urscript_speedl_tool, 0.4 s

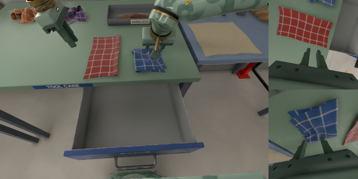R 85 353 448, 0 89 46, -100 0 0, 47. L -226 290 410, 24 97 2, 7 0 -100, 22. Base. Head -3 56. Camera 1271, 0 83 56, 100 0 0

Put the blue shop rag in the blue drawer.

speedl(in_tool([-0.041, -0.014, -0.007, 0.20, 0.17, 0.55]), a=5) # right
rq_move(145) # right
speedl(in_tool([0.000, 0.000, 0.000, 0.00, 0.00, 0.00]), a=5) # left
rq_move(205) # left
set_base([0.000, 0.000, 0.000])
set_head([0.00, 0.00])
